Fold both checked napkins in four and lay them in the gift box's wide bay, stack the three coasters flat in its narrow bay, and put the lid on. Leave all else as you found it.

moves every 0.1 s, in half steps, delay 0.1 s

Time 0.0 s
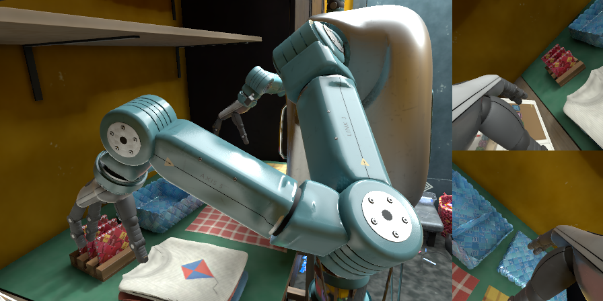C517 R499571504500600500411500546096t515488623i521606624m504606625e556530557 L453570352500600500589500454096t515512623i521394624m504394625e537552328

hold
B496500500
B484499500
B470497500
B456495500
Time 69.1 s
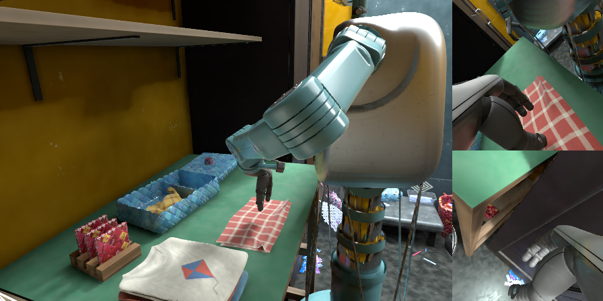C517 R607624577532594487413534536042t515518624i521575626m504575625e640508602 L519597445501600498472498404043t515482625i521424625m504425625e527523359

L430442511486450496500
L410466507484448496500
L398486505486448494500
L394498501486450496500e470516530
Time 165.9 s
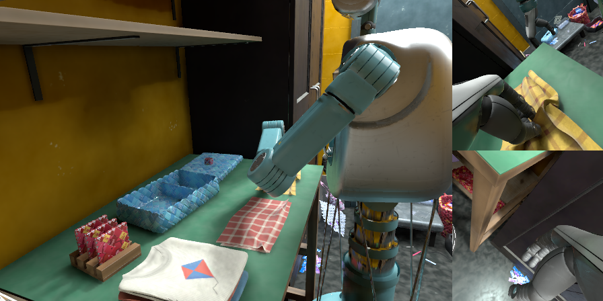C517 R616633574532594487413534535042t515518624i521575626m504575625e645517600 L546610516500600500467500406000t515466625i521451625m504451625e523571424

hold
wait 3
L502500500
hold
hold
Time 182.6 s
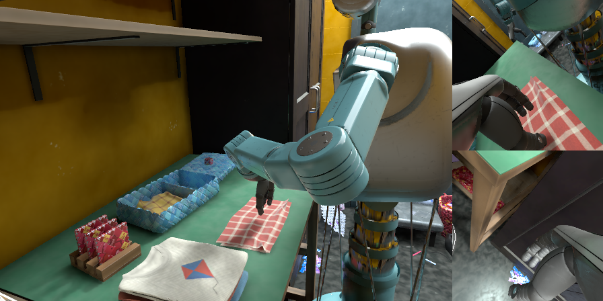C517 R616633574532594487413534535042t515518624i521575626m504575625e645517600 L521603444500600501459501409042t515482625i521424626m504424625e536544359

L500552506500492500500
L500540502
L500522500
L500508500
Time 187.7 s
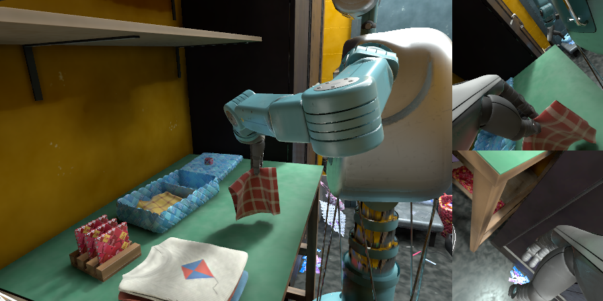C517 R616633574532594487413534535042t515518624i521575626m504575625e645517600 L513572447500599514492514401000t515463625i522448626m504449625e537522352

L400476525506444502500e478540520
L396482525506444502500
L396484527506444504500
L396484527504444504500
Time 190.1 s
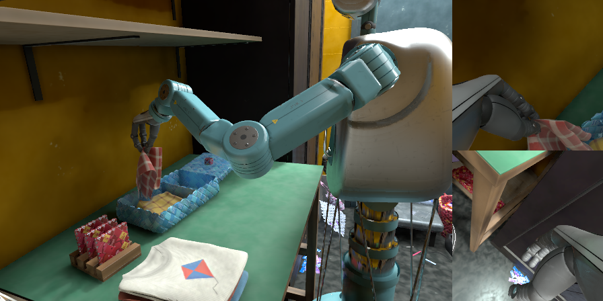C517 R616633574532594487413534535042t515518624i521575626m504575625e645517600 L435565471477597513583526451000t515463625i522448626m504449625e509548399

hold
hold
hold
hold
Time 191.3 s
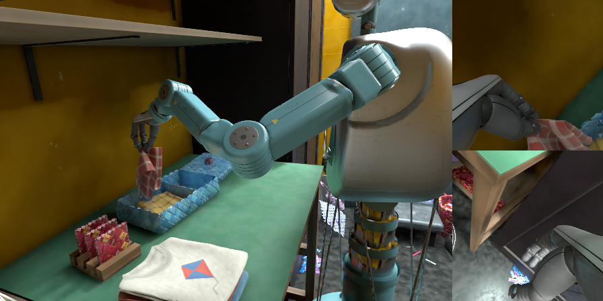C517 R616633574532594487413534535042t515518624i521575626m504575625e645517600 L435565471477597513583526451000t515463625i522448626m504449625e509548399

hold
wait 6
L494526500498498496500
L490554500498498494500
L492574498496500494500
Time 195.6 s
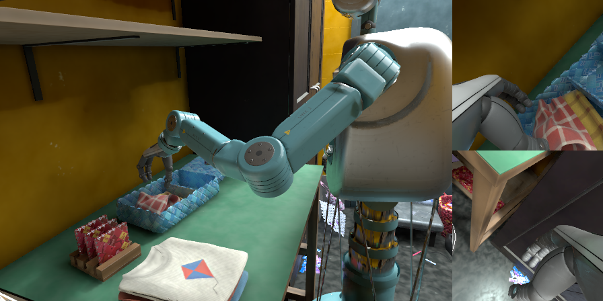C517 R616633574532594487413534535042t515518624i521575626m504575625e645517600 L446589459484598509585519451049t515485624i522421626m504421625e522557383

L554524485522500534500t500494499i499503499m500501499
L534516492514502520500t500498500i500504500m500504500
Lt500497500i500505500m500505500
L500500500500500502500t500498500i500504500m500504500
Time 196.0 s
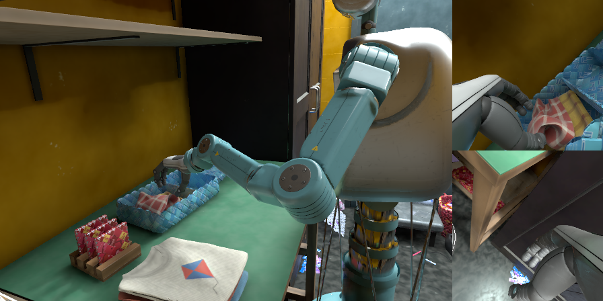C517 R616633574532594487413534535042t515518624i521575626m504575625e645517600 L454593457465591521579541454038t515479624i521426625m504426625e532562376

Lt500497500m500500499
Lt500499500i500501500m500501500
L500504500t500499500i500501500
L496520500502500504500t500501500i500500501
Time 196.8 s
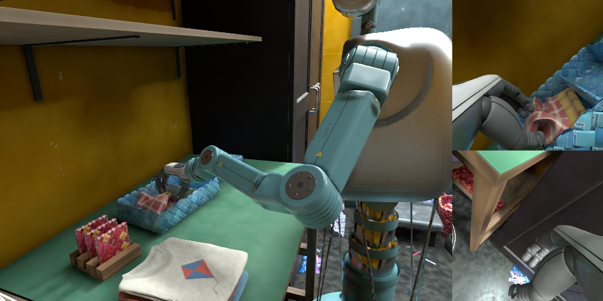C517 R616633574532594487413534535042t515518624i521575626m504575625e645517600 L452598458461589523577545455034t515477624i521428625m504429625e535566379

L486522510
L492512506i500501500
L498504504500500502500t500501501
L500500500
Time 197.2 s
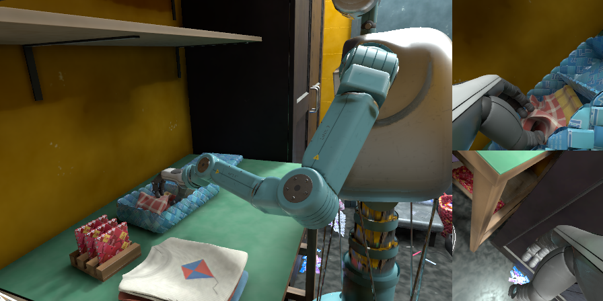C517 R616633574532594487413534535042t515518624i521575626m504575625e645517600 L450602459460589524576546455034t515477624i521429625m504429625e535568381

hold
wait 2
Lt500493499i500504500m500505500
hold
Li500505500m500505500
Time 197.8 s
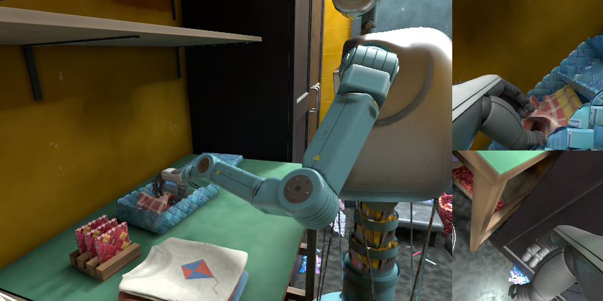C517 R616633574532594487413534535042t515518624i521575626m504575625e645517600 L450602459459588524576547455029t515475625i521431625m504431625e535568381

Lt500496500i500505500m500505500
Lt500497500i500505500m500505500
Lt500497500i500505500m500505500
Lt500497500i500505500m500505500
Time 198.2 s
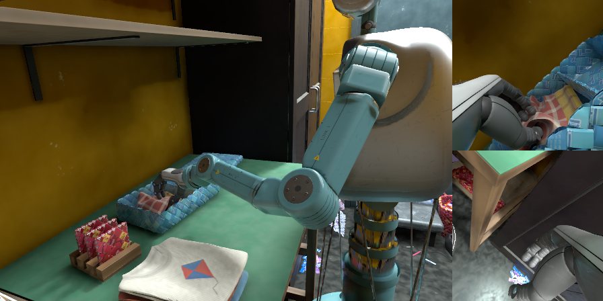C517 R616633574532594487413534535042t515518624i521575626m504575625e645517600 L450602459459588524576547455018t515470624i521437625m504437625e535568381

Lt500497500i500505500m500505500
Lt500496500i500505500m500505500
Lt500496500i500505500m500505500
Lt500496500i500505500m500505500
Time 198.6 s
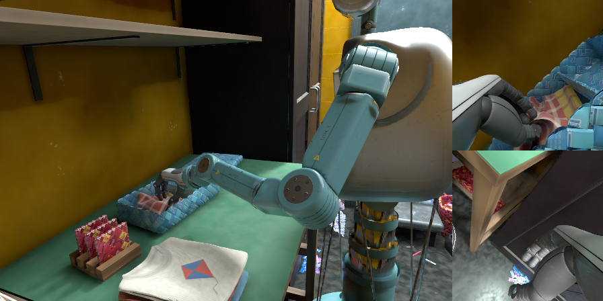C517 R616633574532594487413534535042t515518624i521575626m504575625e645517600 L450602459459588524576547455008t515466624i521443625m504443625e535568381

Lt500496500i500505500m500505500
Lt500496500i500506500m500505500
Lt500495500i500506499m500506500
Lt500495500i500506499m500506500
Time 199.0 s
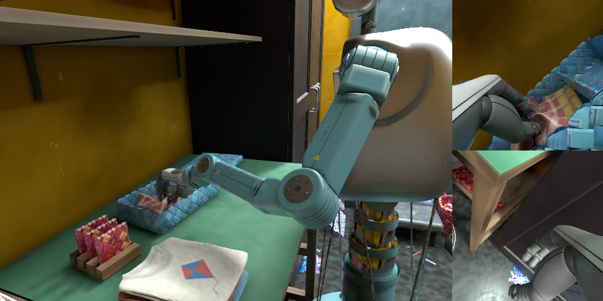C517 R616633574532594487413534535042t515518624i521575626m504575625e645517600 L450602459459588524576547455001t515463625i521447626m504448626e535568381

Lt500497499i500503499m500502499
Lt500491497i499507497m500504497
Lt501486496i499509497m501506497
Lt501484496i499508497m501507497
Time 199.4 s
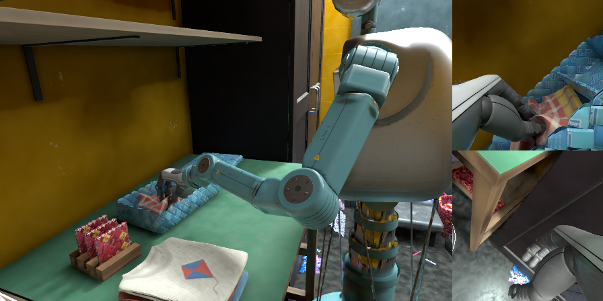C517 R616633574532594487413534535042t515518624i521575626m504575625e645517600 L450602459459588524576547455000t515465625i521451625m504449626e535568381

hold
hold
hold
L500498500
L498492500i498510496
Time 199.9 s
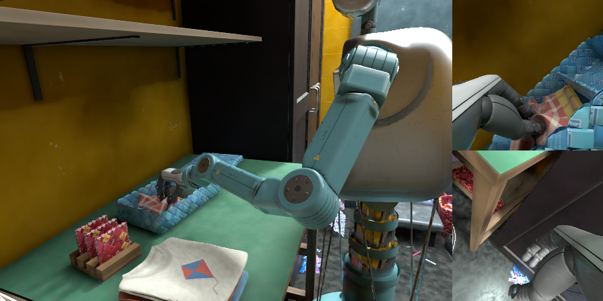C517 R616633574532594487413534535042t515518624i521575626m504575625e645517600 L450602459459588524576547455000t515464626i522449626m505449627e535568381

L498488500
L500486500
L502488500
L500492500
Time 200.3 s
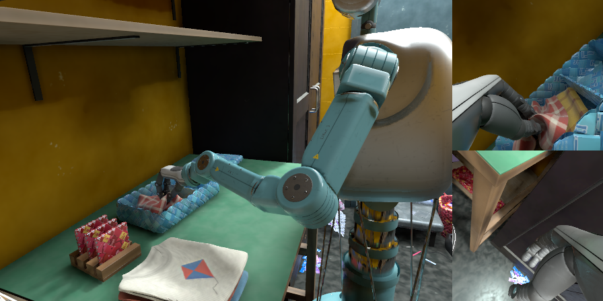C517 R616633574532594487413534535042t515518624i521575626m504575625e645517600 L450599459459588524576547455000t515463626i521449626m505449627e534567381

hold
hold
hold
hold
L492478506496500494500e474480500
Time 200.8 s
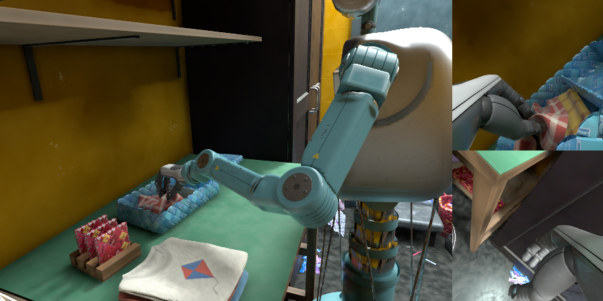C517 R616633574532594487413534535042t515518624i521575626m504575625e645517600 L450599459459588524576547455000t515463626i521449626m505449627e534567381

L484456512492500488500e452464503
L480438514490500484500e444456509
L482434514490500480500e444454517
L484428512486500478500
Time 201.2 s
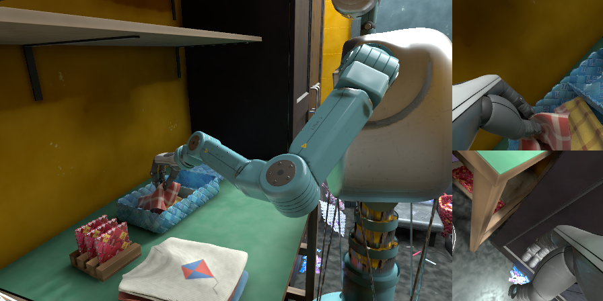C517 R616633574532594487413534535042t515518624i521575626m504575625e645517600 L446588462469593518581535453000t515463626i521449626m505449627e523558382

L490426508484500474500
L496426506482500470500
L500428502482500470500
L504438500484500472500
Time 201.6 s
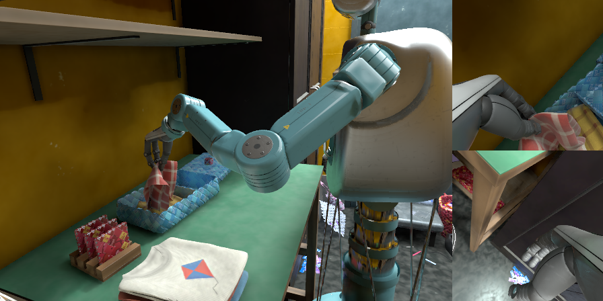C517 R616633574532594487413534535042t515518624i521575626m504575625e645517600 L446573462489599506586513450000t515463626i521449626m505449627e512548390

L504450500486500478500
L502470500492500486500
hold
hold
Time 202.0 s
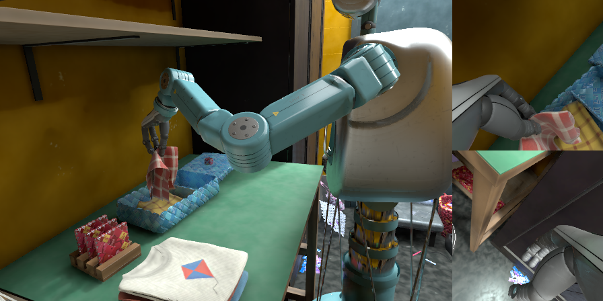C517 R616633574532594487413534535042t515518624i521575626m504575625e645517600 L447566462501600500586500450000t515463626i521449626m505449627e508543394

hold
hold
hold
hold
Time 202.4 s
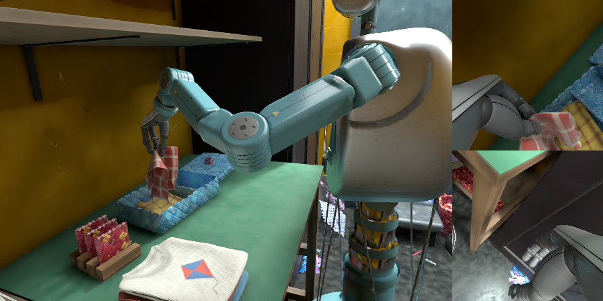C517 R616633574532594487413534535042t515518624i521575626m504575625e645517600 L447566462500600500586500450000t515463626i521449626m505449627e508543394

hold
hold
hold
hold
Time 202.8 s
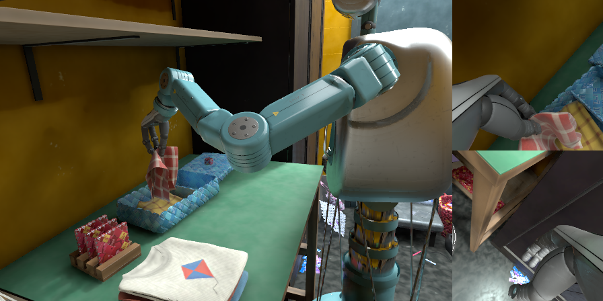C517 R616633574532594487413534535042t515518624i521575626m504575625e645517600 L447566462500600500586500450000t515463626i521449626m505449627e508543394

hold
hold
hold
hold
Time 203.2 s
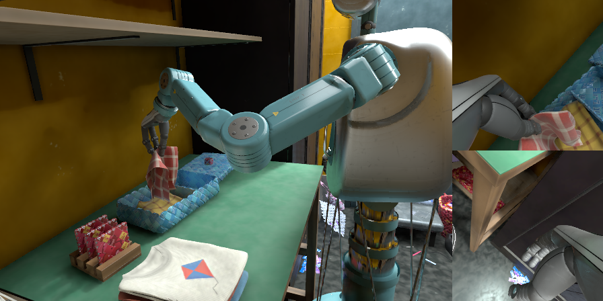C517 R616633574532594487413534535042t515518624i521575626m504575625e645517600 L447566462500600500586500450000t515463626i521449626m505449627e508543394

hold
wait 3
L500502500492504492500
L500504500486508482500
L500504502484510476500
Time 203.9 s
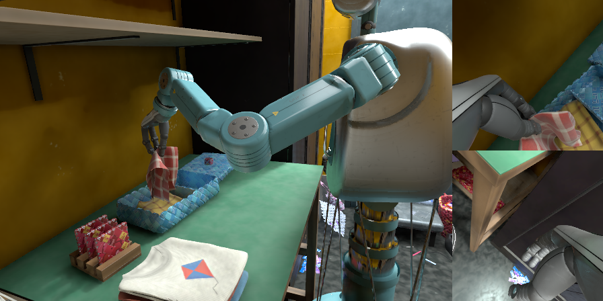C517 R616633574532594487413534535042t515518624i521575626m504575625e645517600 L447566462504600497585495448000t515463626i521449626m505449627e506541397

L502504500484510476500
L508504496486510480500
L516508494488510484500
L524510490492512488500
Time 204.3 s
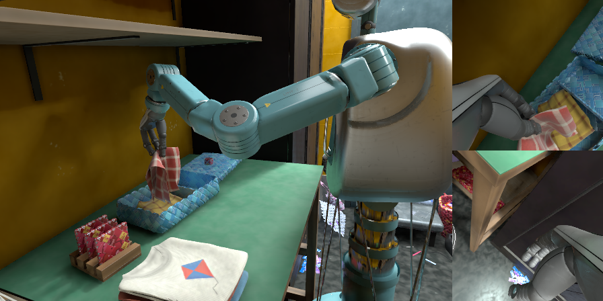C517 R616633574532594487413534535042t515518624i521575626m504575625e645517600 L449567461520597486579476444000t515463626i521449626m505449627e503538403

L530512486494512492500
L526522486496510496500
L518532492
L510538496500502498500
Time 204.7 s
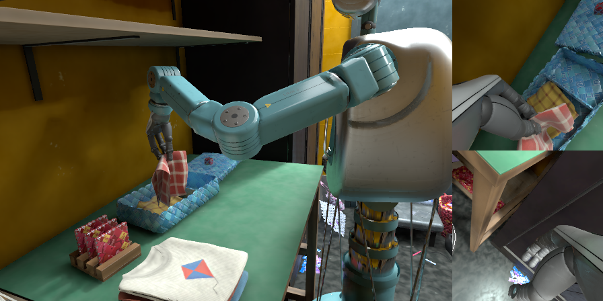C517 R616633574532594487413534535042t515518624i521575626m504575625e645517600 L454571458523595480573470439000t515463626i521449626m505449627e505540400

L504538498
L500524500
L500508500
hold
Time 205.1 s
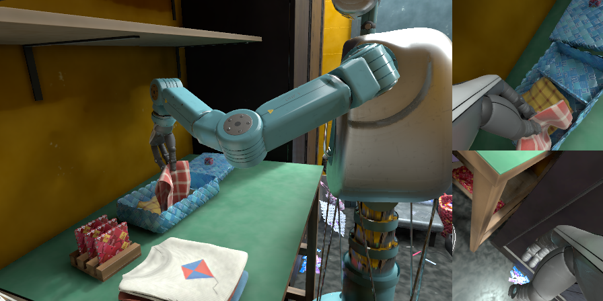C517 R616633574532594487413534535042t515518624i521575626m504575625e645517600 L455577458524595480573469438000t515463626i521449626m505449627e506543400

L500500500
hold
hold
hold
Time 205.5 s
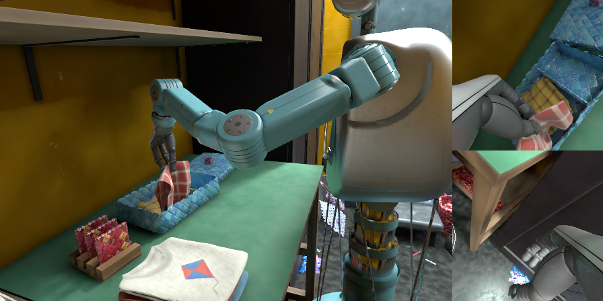C517 R616633574532594487413534535042t515518624i521575626m504575625e645517600 L455577458524595480573469438000t515463626i521449626m505449627e506543399

L510502494500494500500
L520504490500488500500
L520512488500486500500
L514518492500488502500
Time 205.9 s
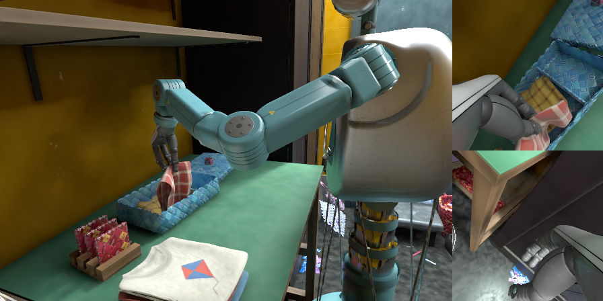C517 R616633574532594487413534535042t515518624i521575626m504575625e645517600 L458578457525595482576469442000t515463626i521449626m505449627e507544397

L504524498500490502500
L498524502500492502500
L496518502
hold
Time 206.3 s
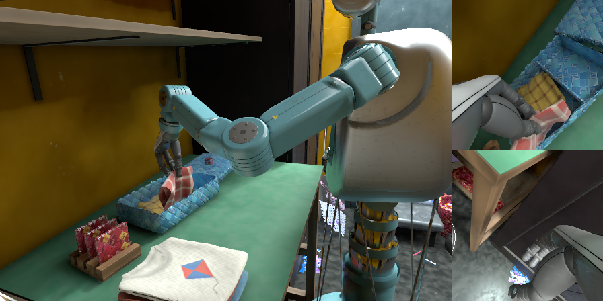C517 R616633574532594487413534535042t515518624i521575626m504575625e645517600 L459582457525595483580470448000t515463626i521449626m505449627e509546396

hold
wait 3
L498502502
L484512510502498500500
L470526518502494502500
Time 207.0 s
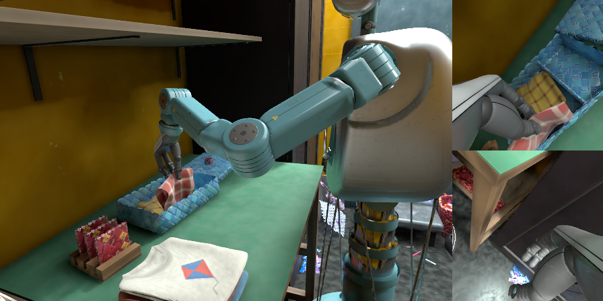C517 R616633574532594487413534535042t515518624i521575626m504575625e645517600 L457584457525596484580471448000t515463626i521449626m505449627e508547397

L462532521502492502500
L462534521502494504500
L462536521502496504500
L464538521502498504500
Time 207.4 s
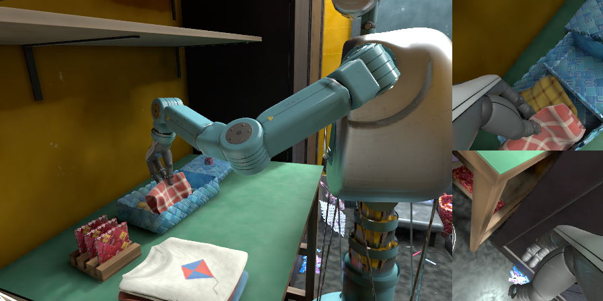C517 R616633574532594487413534535042t515518624i521575626m504575625e645517600 L449591462524596486583472451000t515463626i521449626m505449627e507548405

L464536521502500506500
L466536520502500506500
L472534518504500506500
L476530514504500508500
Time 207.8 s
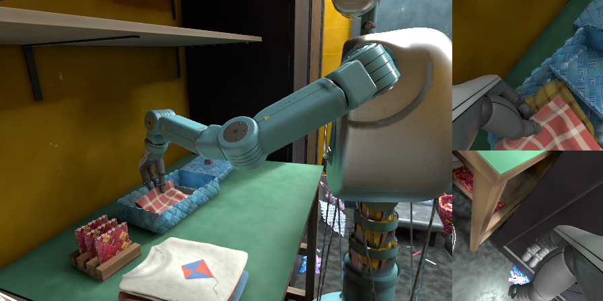C517 R616633574532594487413534535042t515518624i521575626m504575625e645517600 L442599466521597488584476451000t515463626i521449626m505449627e506549412

L478528512506500510500
L482526512506500510500
L488516508
hold
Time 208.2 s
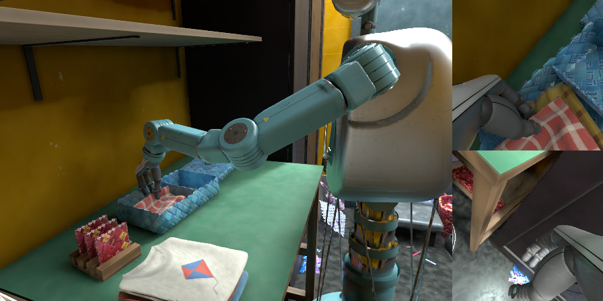C517 R616633574532594487413534535042t515518624i521575626m504575625e645517600 L438604468516598491585482451000t515463626i521449626m505449627e507550415

hold
hold
hold
L496504502506500512500
L494508504512500522500
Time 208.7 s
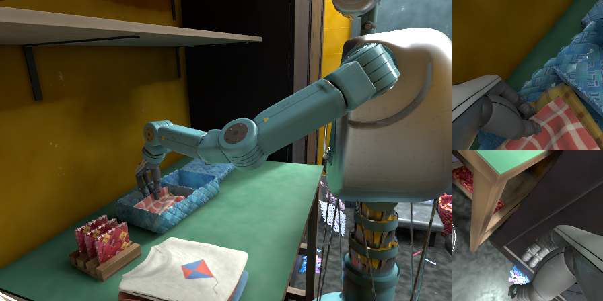C517 R616633574532594487413534535042t515518624i521575626m504575625e645517600 L437604469512599493586486450000t515463626i521449626m505449627e507551414

L496506502510500516500
L498502502506500506500
hold
hold
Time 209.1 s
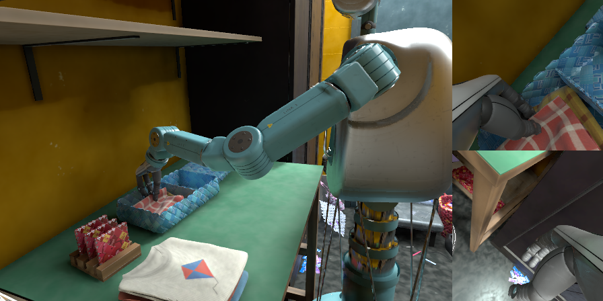C517 R616633574532594487413534535042t515518624i521575626m504575625e645517600 L436605469505600498586495450000t515464626i521449626m505449627e509554410

Lt501486495
Lt501491496i500504498m500502497
Lt500501498i500493500m499493498
Lt500507499i500484501m500487498
Lt500509500i499486500m500486500
Lm500488500
